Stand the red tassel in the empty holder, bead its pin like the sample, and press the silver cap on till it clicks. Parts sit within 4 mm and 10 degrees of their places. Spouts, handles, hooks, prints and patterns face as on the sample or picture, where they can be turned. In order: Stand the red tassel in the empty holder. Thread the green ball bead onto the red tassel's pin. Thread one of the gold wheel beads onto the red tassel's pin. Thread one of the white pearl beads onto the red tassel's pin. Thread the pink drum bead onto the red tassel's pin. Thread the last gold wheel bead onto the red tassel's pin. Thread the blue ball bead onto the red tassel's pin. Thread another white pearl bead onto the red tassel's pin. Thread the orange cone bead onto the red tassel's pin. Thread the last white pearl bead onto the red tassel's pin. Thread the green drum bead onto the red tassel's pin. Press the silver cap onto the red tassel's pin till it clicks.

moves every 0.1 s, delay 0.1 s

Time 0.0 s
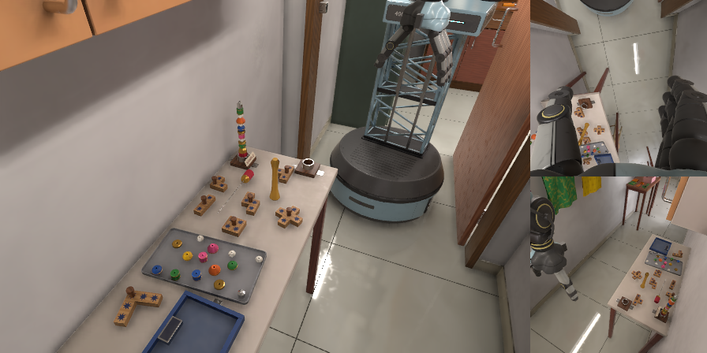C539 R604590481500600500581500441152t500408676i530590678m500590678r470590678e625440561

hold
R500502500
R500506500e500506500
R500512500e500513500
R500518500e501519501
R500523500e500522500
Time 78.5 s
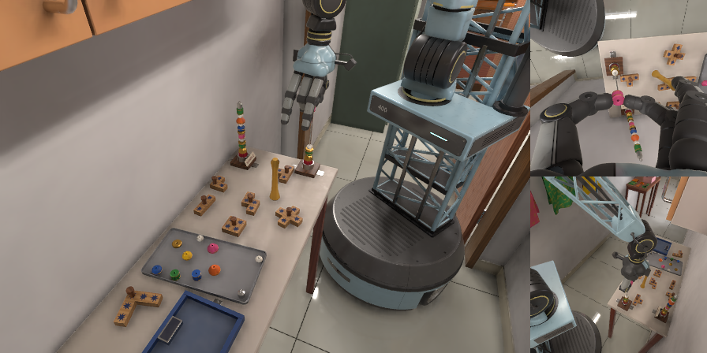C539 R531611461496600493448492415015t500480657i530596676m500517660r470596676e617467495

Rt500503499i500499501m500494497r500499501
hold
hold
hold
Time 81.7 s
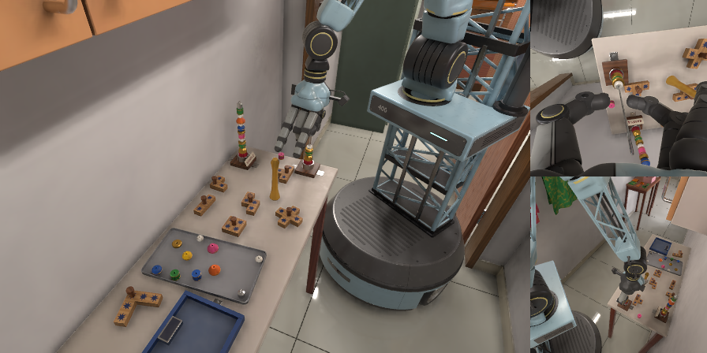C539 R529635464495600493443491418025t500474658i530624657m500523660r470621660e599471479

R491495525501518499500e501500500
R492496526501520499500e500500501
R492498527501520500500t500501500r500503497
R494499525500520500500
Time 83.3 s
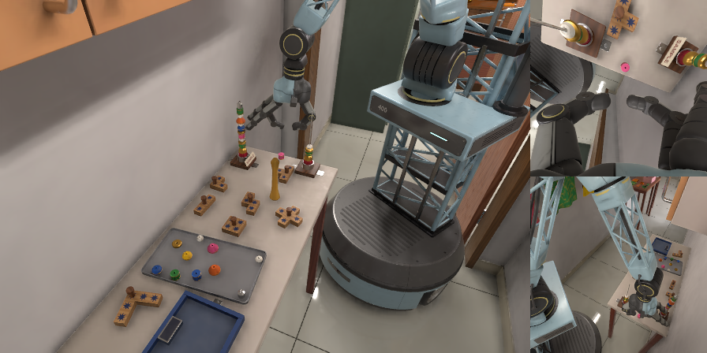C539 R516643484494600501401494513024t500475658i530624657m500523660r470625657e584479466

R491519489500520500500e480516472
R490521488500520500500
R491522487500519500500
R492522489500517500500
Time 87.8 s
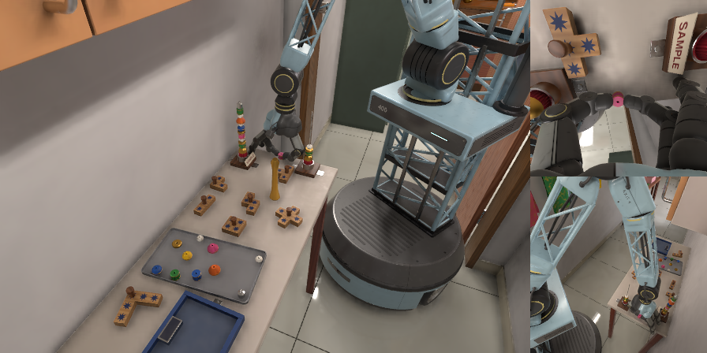C539 R511663477495600503416494553014t500479658i530597675m500517660r470594676e562489466

R500488500e509492509
R501479500e518488505
R501473500
R505466503
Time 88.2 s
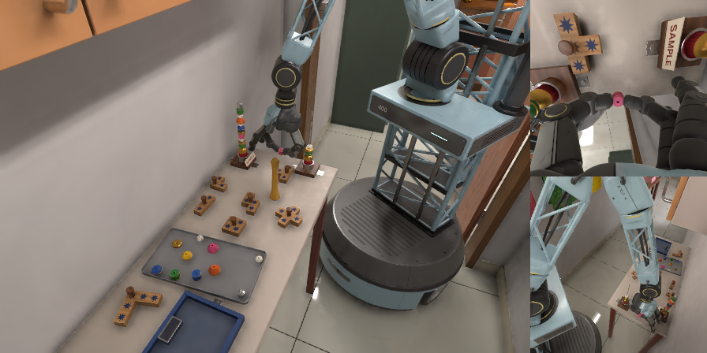C539 R511658477495600503416494553014t500479658i530596676m500517660r470594676e566486469

R511457507500499499500
R518451507500498499500
R523451503500497499500
R525453496500496500500
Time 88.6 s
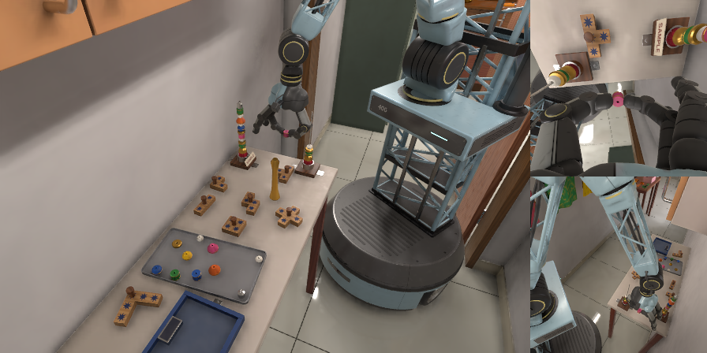C539 R517638479495600502414495551014t500479658i530595676m500517660r470594676e588475476

R526453490500496500500
R525454483501497499500
R522456478501497499500
R518462477500497499500
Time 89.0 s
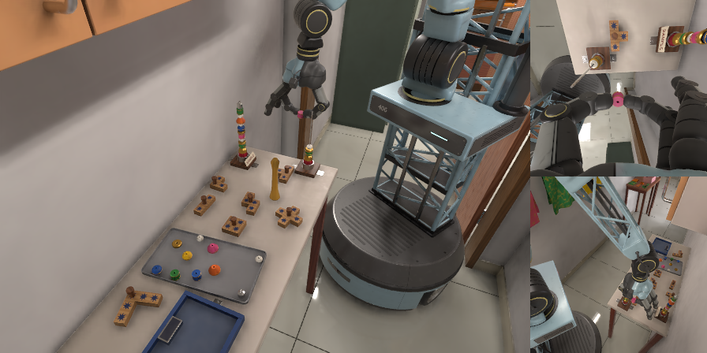C539 R527619473495600502412494547014t500479658i530595676m500517660r470594676e611468489

R515469478500497499500
R510478481
R507486485500499499500
R505493490
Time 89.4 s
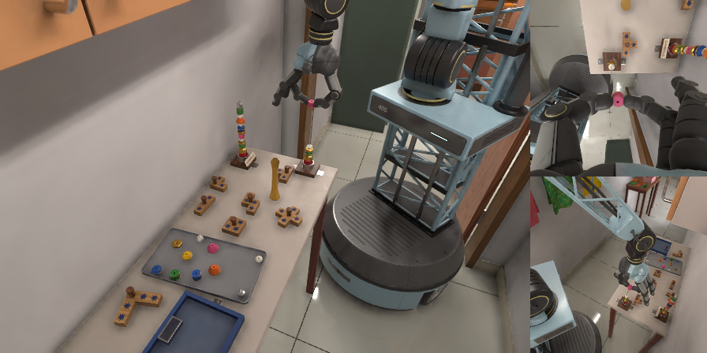C539 R532609465495600502411494545014t500479658i530595676m500517660r470594676e619467497

R503497494
R501499496
hold
hold
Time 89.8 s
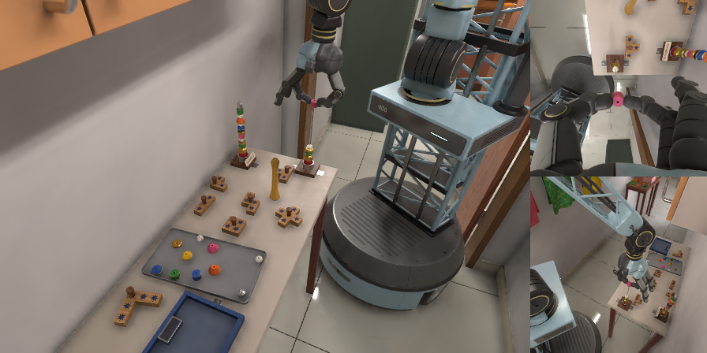C539 R533608464495600502411495545014t500479658i530595676m500517660r470594676e620467497

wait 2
R499501495
R497502490
R496503489
R497503491
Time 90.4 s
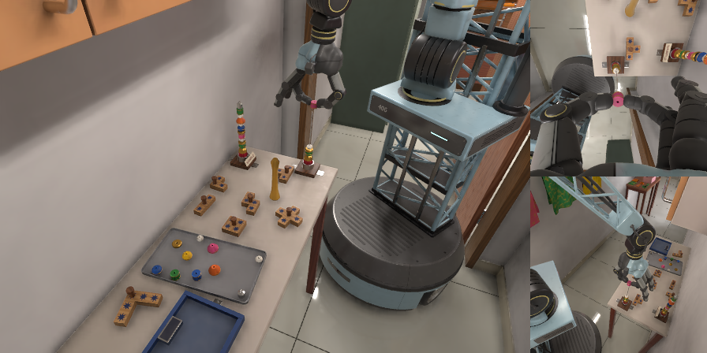C539 R532609462495600502411495545014t500479658i530595676m500517660r470594676e619467496

R499503496
R500504500
R501505503
R501505502
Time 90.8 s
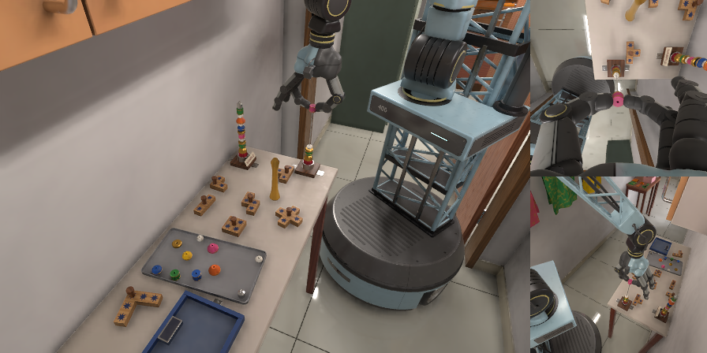C539 R532610460495600502411495545014t500479658i530595676m500517660r470594676e617467493

R500505500
R500504500
R500503500
hold
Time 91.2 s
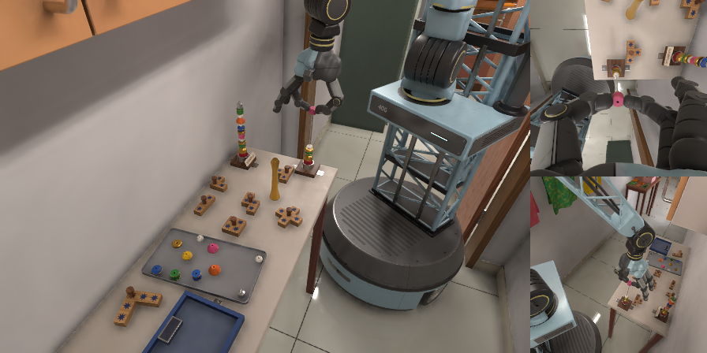C539 R532612460495600502411495545014t500479658i530595676m500517660r470594676e616468492

hold
hold
R500508500
R500518500
